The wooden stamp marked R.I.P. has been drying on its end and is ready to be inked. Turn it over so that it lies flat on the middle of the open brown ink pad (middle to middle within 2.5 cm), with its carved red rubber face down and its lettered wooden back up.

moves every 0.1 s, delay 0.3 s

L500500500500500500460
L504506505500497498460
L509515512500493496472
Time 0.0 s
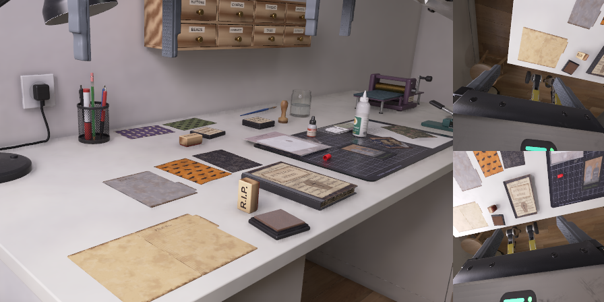C517 R554506483500600500570500571110e624464467 L476512391500600500570500571110e499471324

L514524519500489493500
L518530523500486491500
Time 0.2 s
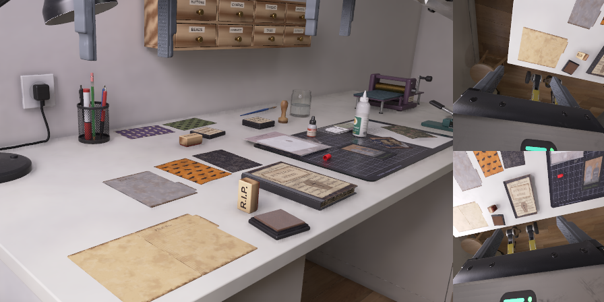C517 R554506483500600500570500571110e624464467 L478514393502600500568499574068e499472325

L518532525500485491500
L518531525500484491500
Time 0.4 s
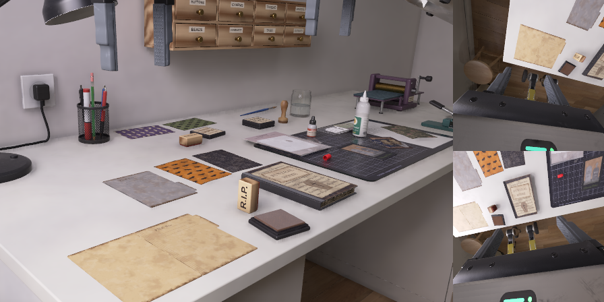C517 R554506483500600500570500571110e624464467 L480518396506600500563496578068e498473328

L518529524500484490500
L518528523501484490500
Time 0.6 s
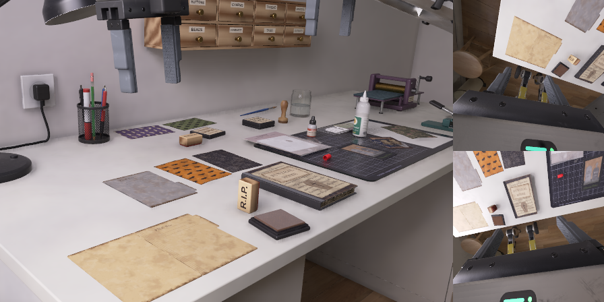C517 R554506483500600500570500571110e624464467 L485527403514599501550491586068e498476332

L517527522501485490500e499512513
L516525521501485490500
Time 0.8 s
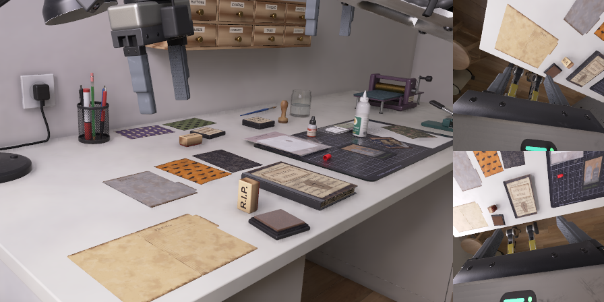C517 R554506483500600500570500571110e624464467 L488532407520598503541489590068e497480336

L515524521500484491500
L514523519500484491500
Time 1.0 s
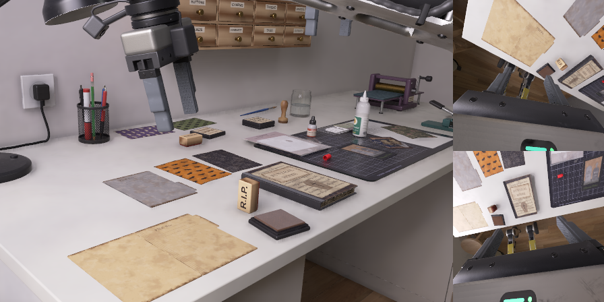C517 R554506483500600500570500571110e624464467 L493539413529596507527485595068e497482339

L513522518501484490500
L513521518501484490500
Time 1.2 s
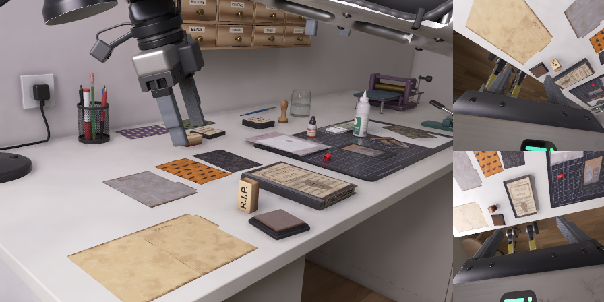C517 R554506483500600500570500571110e624464467 L495543416533594510517484597068e497485342

L513519517500485491500
L512518516500485491500
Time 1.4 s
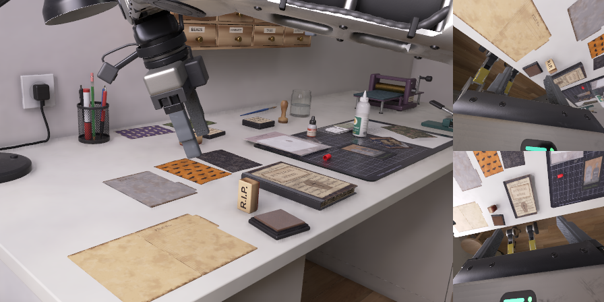C517 R554506483500600500570500571110e624464467 L498548420538591514504483598068e496489344

L510517515501484490500
L509516514501484490500
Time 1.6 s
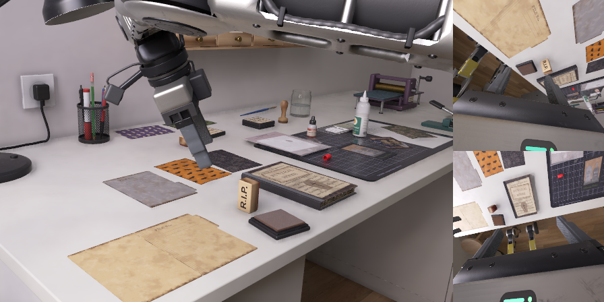C517 R554506483500600500570500571110e624464467 L501553425544588520488484598068e496492345

L509514513500484491500
L509513513500484491500
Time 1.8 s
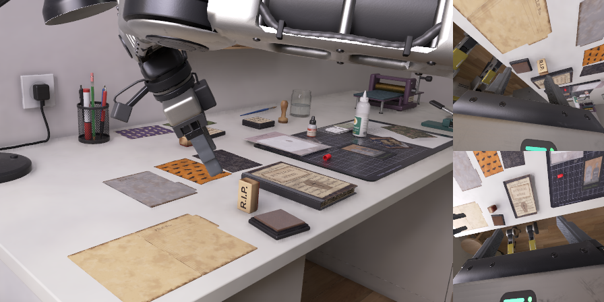C517 R554506483500600500570500571110e624464467 L504557428548584526475485596068e496496346

L508512512500485490500
L507511510500485490500e500508496
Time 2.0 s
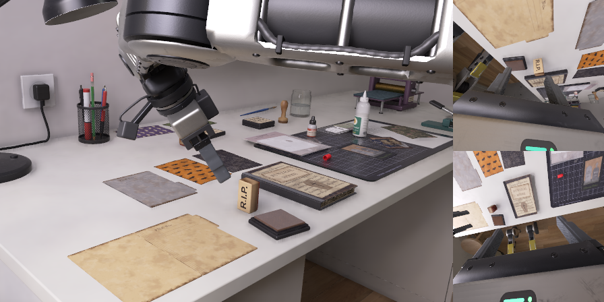C517 R554506483500600500570500571110e624464467 L506560431550581532462487592068e496498346

L506510509501484491500e499506494
L505509508501484491500
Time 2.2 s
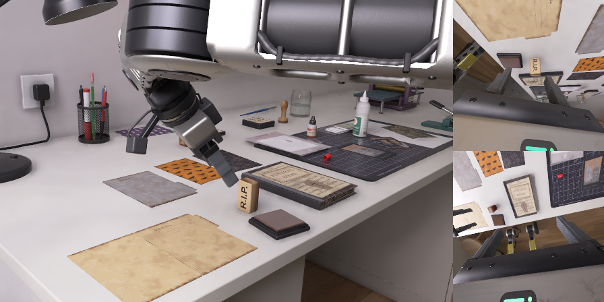C517 R554506483500600500570500571110e624464467 L507562433551578536454490588068e496501346

L504508507500486491500
L503505506500489493500
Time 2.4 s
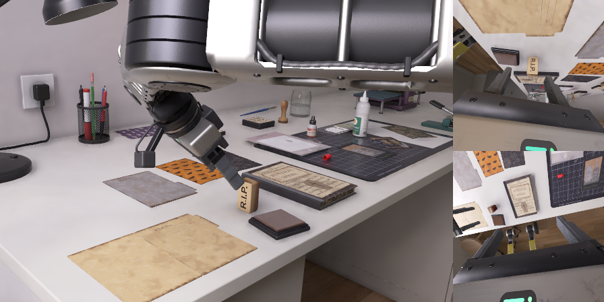C517 R554506483500600500570500571110e624463468 L508564435552574543443493582068e496503345

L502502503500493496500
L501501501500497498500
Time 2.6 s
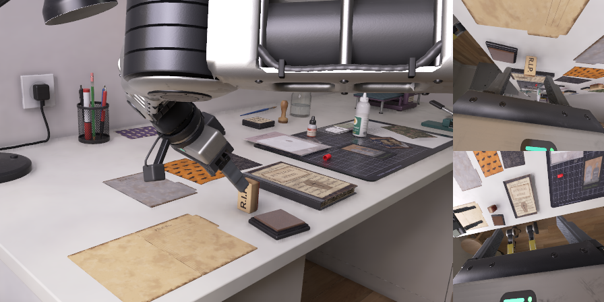C517 R554506483500600500570500571110e624463468 L509566437552570548434497575068e496505344

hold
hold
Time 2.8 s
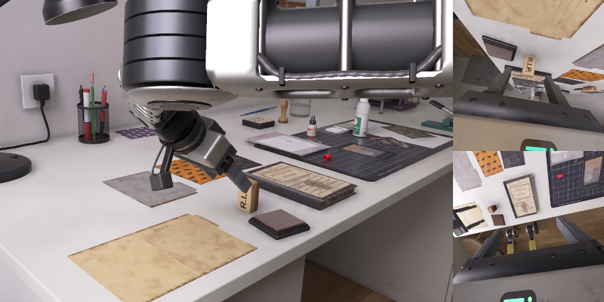C517 R554506483500600500570500571110e624463468 L510567438551568552429500571068e496505343

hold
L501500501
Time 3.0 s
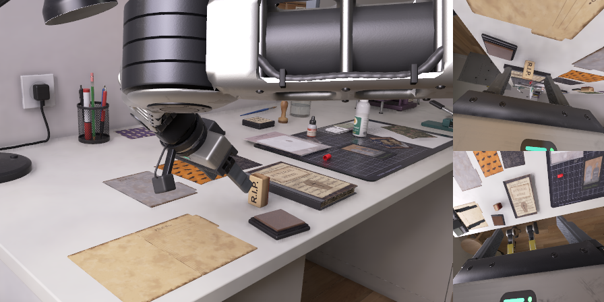C517 R554506483500600500570500571110e624463468 L510567438552568552429500570068e496506343

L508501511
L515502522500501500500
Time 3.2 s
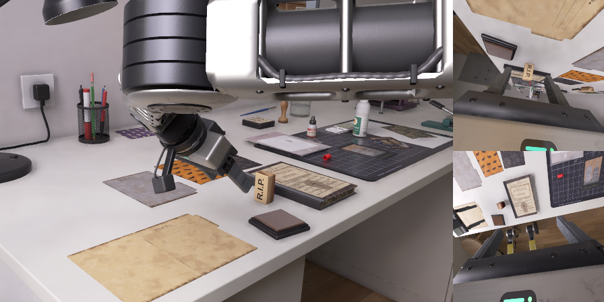C517 R554506483500600500570500571110e624463468 L510567438552568552429500570068e496506343

L521505528
L522507529500501500500
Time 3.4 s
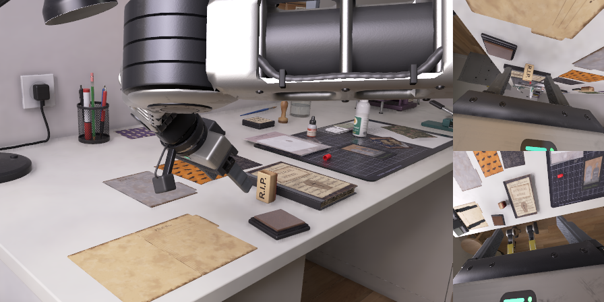C517 R554506483500600500570500571110e624463468 L511567440552568552429500571068e496506344

L518509523
L513509515500501500500
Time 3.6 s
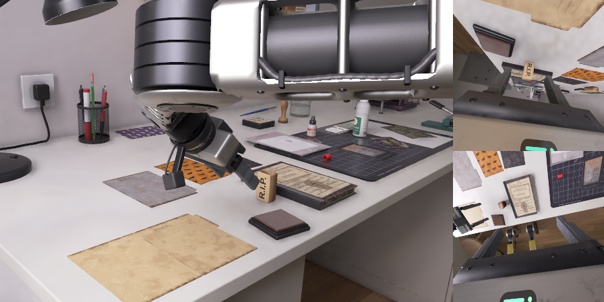C517 R554506483500600500570500571110e624463468 L516568446552568551430500571068e498507350

L506506508
hold
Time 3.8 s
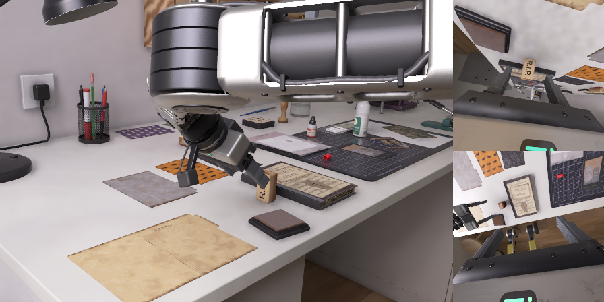C517 R554506483500600500570500571110e624463468 L520570451553568551430500572068e500509356

L500500500
hold
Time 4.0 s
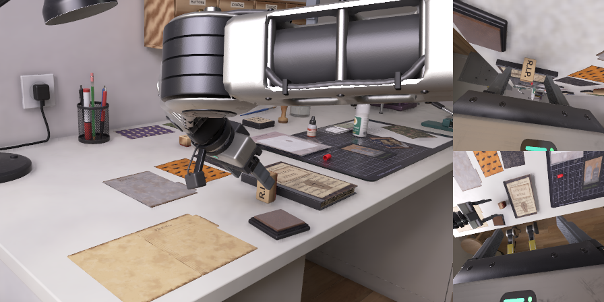C517 R554506483500600500570500571110e624463468 L521571453553568550431501572068e502510358

L501501500
L505504505
L510508511
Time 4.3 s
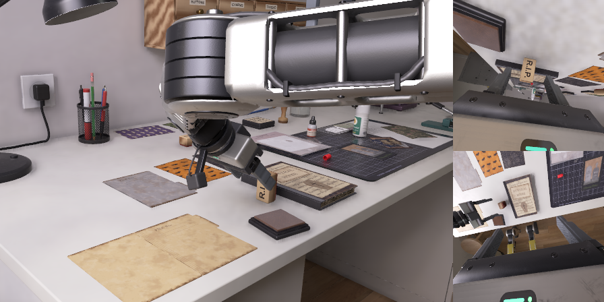C517 R554506483500600500570500571110e624463468 L522571453553568550431500572068e502510358

L513511513
L512512512
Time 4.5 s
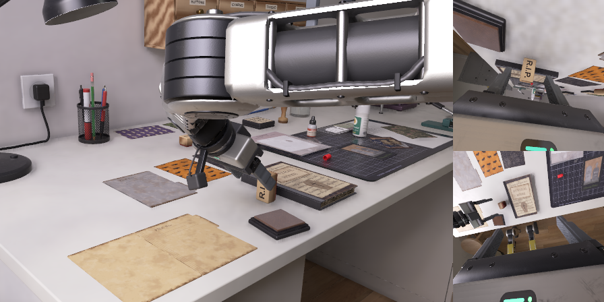C517 R554506483500600500570500571110e624463468 L522572454553568550431500572068e502511359

L510511510
L508508508
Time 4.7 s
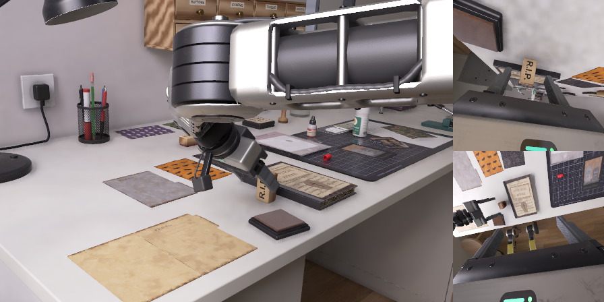C517 R554506483500600500570500571110e624463468 L525574457553568550431500572068e504512362

L504505504
hold
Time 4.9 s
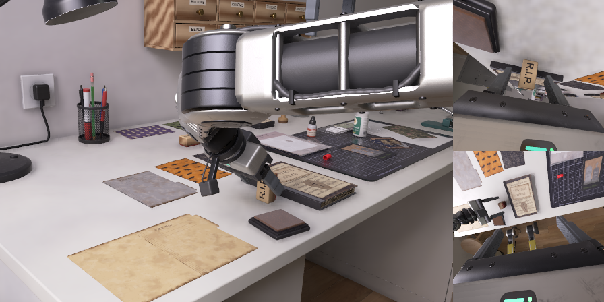C517 R554506483500600500570500571110e624463468 L527577459553568550431501572068e506514364

hold
L500500500500499500460
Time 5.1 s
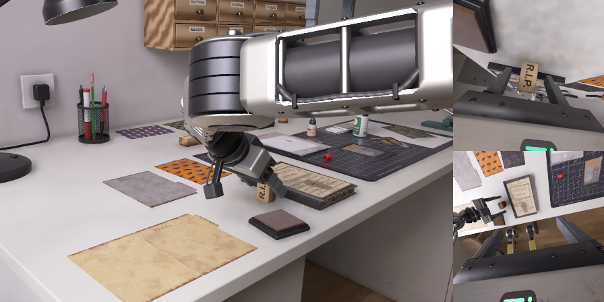C517 R554506483500600500570500571110e624463468 L529578460553568550431500572068e507515366

L500500500500499500460
L499500500500500501460
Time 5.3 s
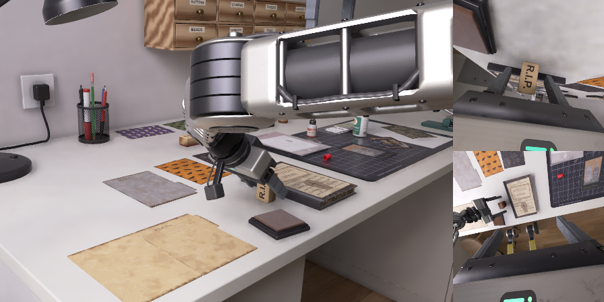C517 R554506483500600500570500571110e624463468 L529578460553568550431500572068e507515366

L500500500500500500464
L500500500500500500500
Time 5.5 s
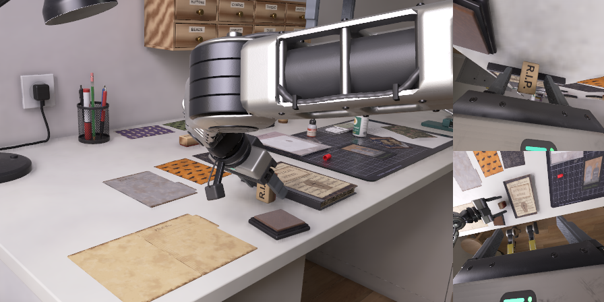C517 R554506483500600500570500571110e624463468 L529578460553568551430500572036e507515365

L500500500
hold
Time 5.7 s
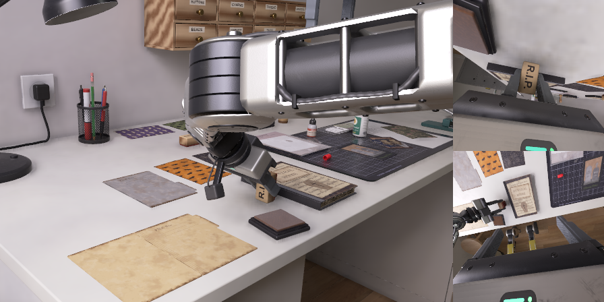C517 R554506483500600500570500571110e624463468 L528578460553568551430500572032e507515365

hold
L500491499498502504500
L500482497496503508500
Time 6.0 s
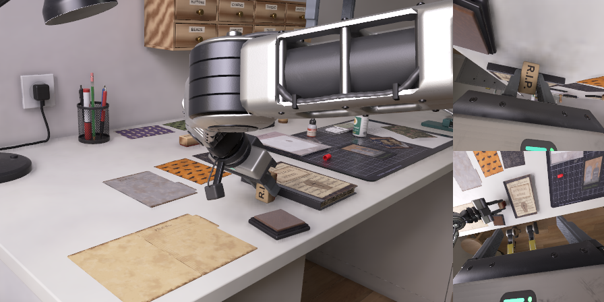C517 R554506483500600500570500571110e624463468 L528578460552568551430500572032e507515365

L500479495493504512500e499462508
L500482492491504515500
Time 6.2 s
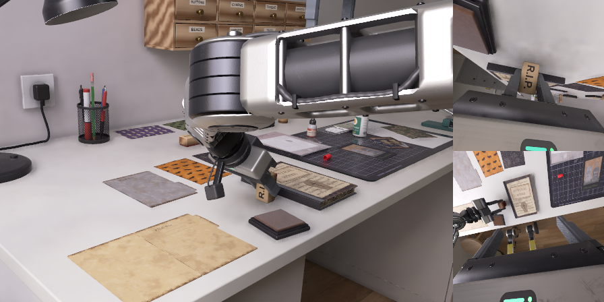C517 R554506483500600500570500571110e624463468 L528577460552570549431499573032e506513366

L501484491491505516500
L501487489491505516500
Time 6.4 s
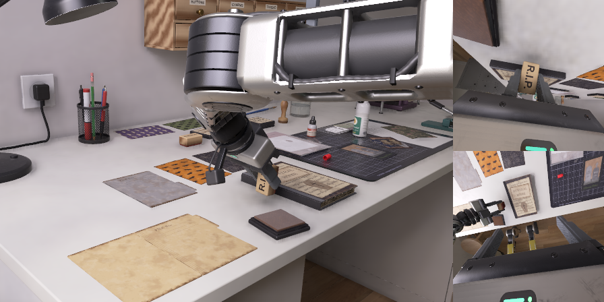C517 R554506483500600500570500571110e624463468 L528572459546577545433497574032e506505367

L501489487491505517500
L501491486491505517500
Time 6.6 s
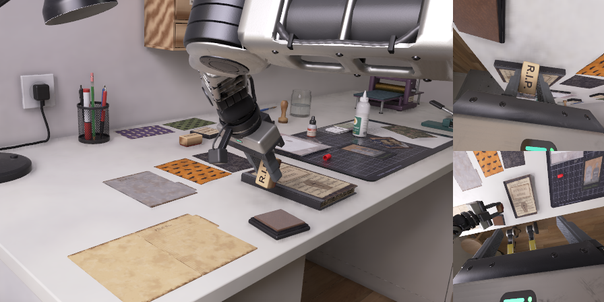C517 R554506483500600500570500571110e624463468 L529568457536586536437493578032e507496369

L501493485491505516500
L502495484491505516500
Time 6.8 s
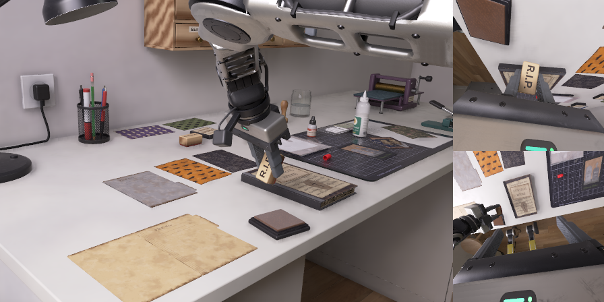C517 R554506483500600500570500571110e624463468 L529566454528591531440492580032e509489371

L503497484491505516500
L503499484490504516500
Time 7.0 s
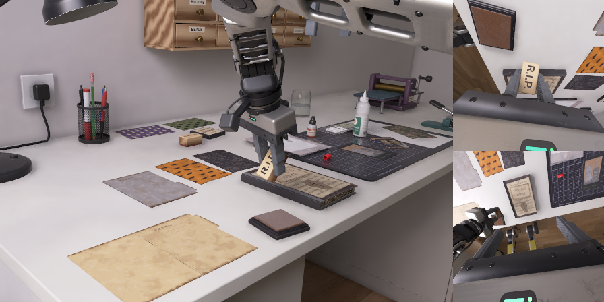C517 R554506483500600500570500571110e624463468 L529564450515596522446490583032e512483373

L502501484490504517500e517488511
L502502484491505517500e513496510
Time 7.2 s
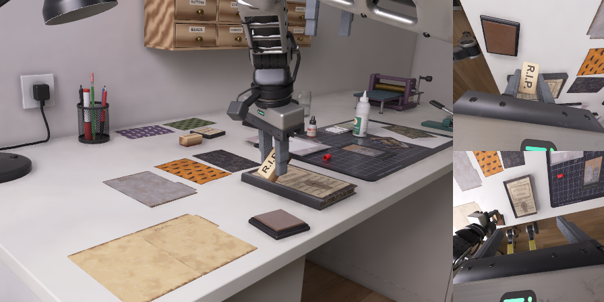C517 R554506483500600500570500571110e624463468 L530564448506598516449489585032e515477375

L503503484491505516500e513498510
L502504485491505516500e513500511
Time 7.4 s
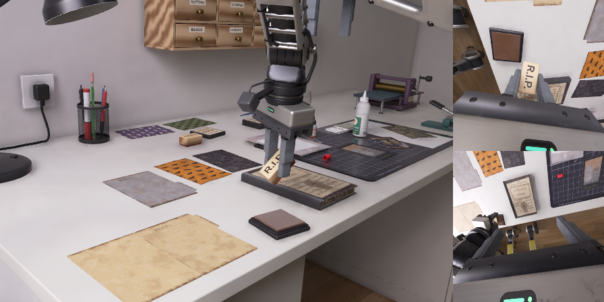C517 R555506483500600500570500571110e624463468 L530564443491599507454489588032e519474378

L502506486491505516500e514503513
L502507487491505516500e513509514
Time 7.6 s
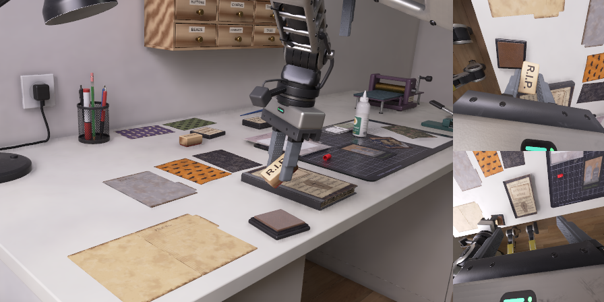C517 R554506483500600500570500571110e624463468 L531565440482598503458490590032e522474380

L501507488491505516500e511515514
L501508489491505516500e511519514
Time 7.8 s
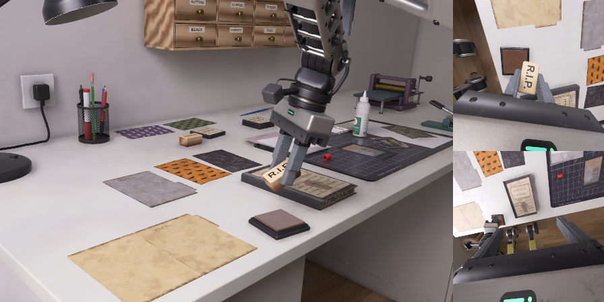C517 R554506483500600500570500571110e624463468 L531566437470595497462491592032e525475382

L499509491491505517500e511523514
L499509493491504516500e511526513
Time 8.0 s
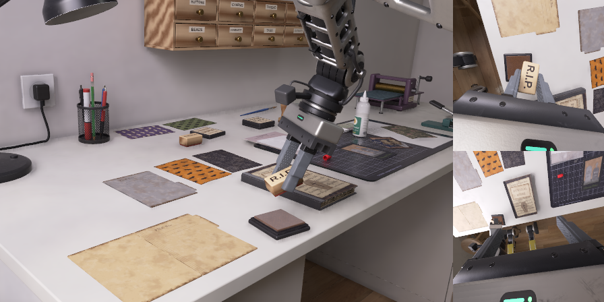C517 R554506483500600500570500571110e624463468 L531568434456589491468494595032e527478385

L499509495493504514500e509524510
L499508497494503511500e508522508
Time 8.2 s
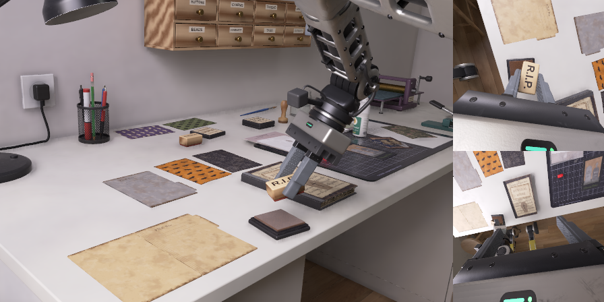C517 R554506483500600500570500571110e624463468 L531569433447584488471496596032e529483388

Le504513504
L500501500499501501500
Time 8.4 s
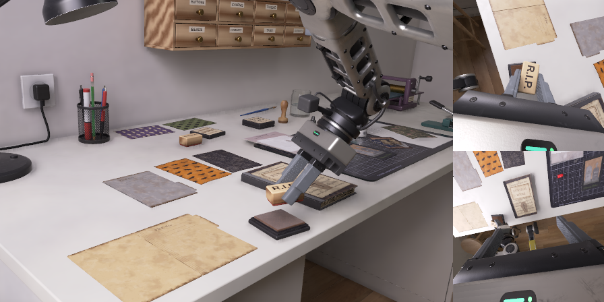C517 R554506483500600500570500571110e624463468 L531572431436575485475499597031e531488391

L500500500
L500500500500500500500
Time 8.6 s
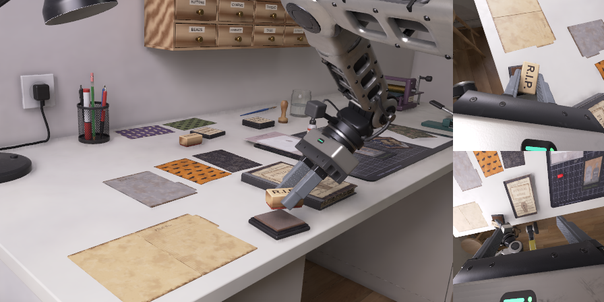C517 R554506483500600500570500571110e624463468 L531573431434573483475500597031e533491392

hold
L500502500
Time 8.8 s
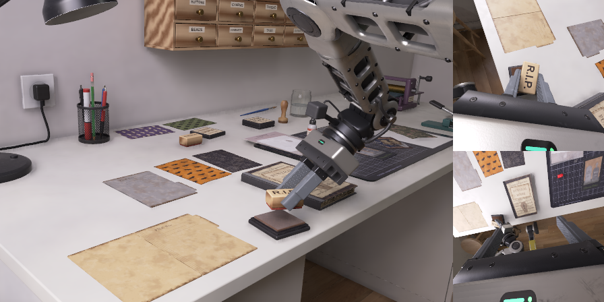C517 R554506483500600500570500571110e624463468 L531572431434573484476500597031e532491392

L498508498e496510499
L496513498e492518497
L496513498e492517496
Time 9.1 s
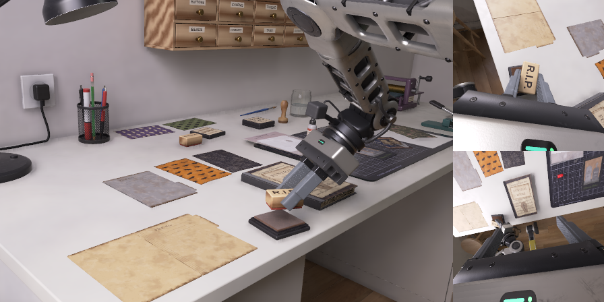C517 R554506483500600500570500571110e624463468 L531573431434573484476500597031e533491392

L498510499e496511498
L499505500e499506499
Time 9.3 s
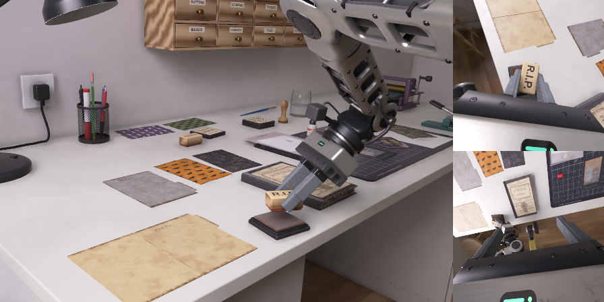C517 R554506483500600500570500571110e624463468 L530575431434573483476500597031e531495391

hold
hold
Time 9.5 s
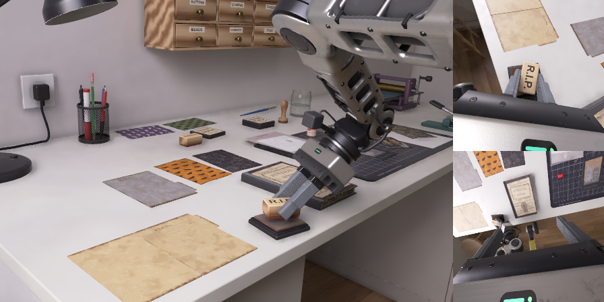C517 R554506483500600500570500571110e624463468 L529578430434573483476500597031e530498391

hold
L500502500500500500531
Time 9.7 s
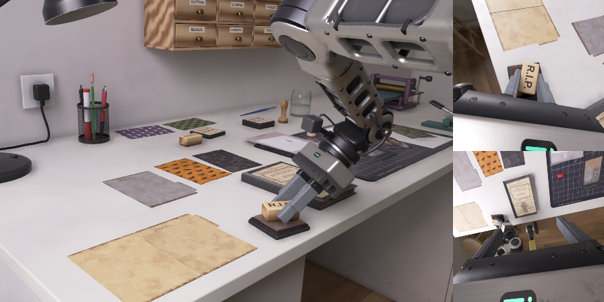C517 R554506483500600500570500571110e624463468 L529578430434573484476500597031e530498391

hold
hold
hold
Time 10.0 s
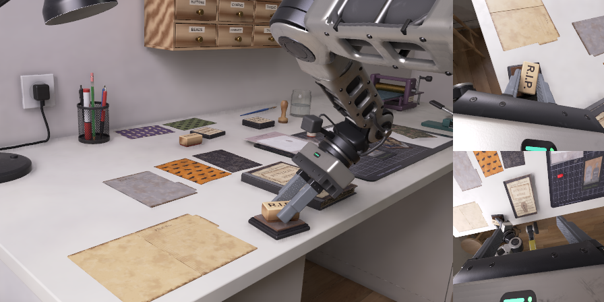C517 R554506483500600500570500571110e624463468 L529578430434573484476500597036e530498391

L501499500
L504491501
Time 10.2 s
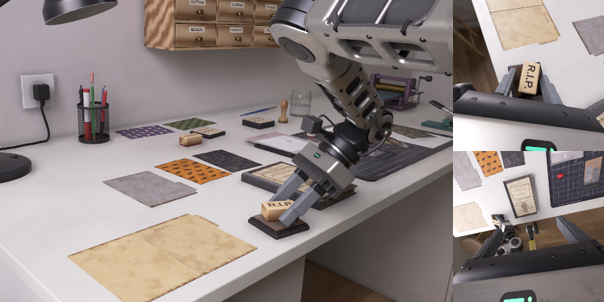C517 R554506483500600500570500571110e624463468 L529578430434573484476500597063e530499391

L509481502
L513468503
